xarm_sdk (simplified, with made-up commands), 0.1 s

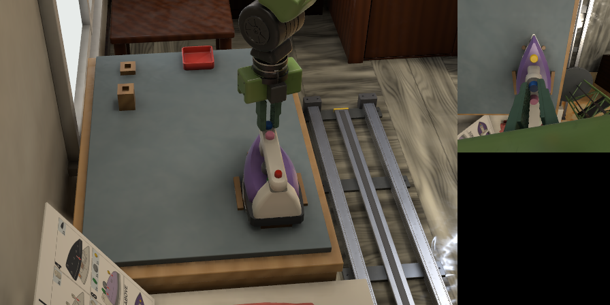R 647 -36 130, 0 0 -100, -59 -81 0, 16. Base. Camera 70 962 1054, 42 -63 -65, -83 -55 0
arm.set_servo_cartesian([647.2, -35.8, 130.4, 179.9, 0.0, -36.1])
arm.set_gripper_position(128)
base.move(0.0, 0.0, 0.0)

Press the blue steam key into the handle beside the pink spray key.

arm.set_servo_cartesian([647.3, -36.0, 127.4, 179.9, 0.0, -36.1])
arm.set_gripper_position(75)
base.move(-0.1, 0.1, 0.0)
